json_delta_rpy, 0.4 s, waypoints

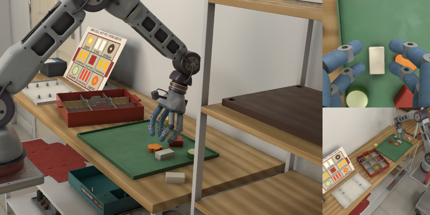R 787 -170 88, -34 1 -94, 1 100 0, 35, tips 18 -26 146, 18 25 147, -18 26 146, -18 -25 146. Base. Camera -50 -1326 657, 55 77 -31, 82 -57 4

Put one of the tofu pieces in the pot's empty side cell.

{"arm": {"position": {"x": 0.6, "y": 0.4, "z": -53.3}, "rotation": {"roll": -0.3, "pitch": -0.2, "yaw": 0.0}, "grip": 0.29, "thumb": {"thumb_x": 0.0, "thumb_y": 0.1, "thumb_z": 0.0}, "index": {"index_x": 0.0, "index_y": 0.3, "index_z": 0.1}, "middle": {"middle_x": 0.0, "middle_y": 0.4, "middle_z": 0.1}, "ring": {"ring_x": 0.0, "ring_y": 0.0, "ring_z": 0.5}}, "base": {"forward": 0.0, "left": 0.2, "turn_left": 0.0}}
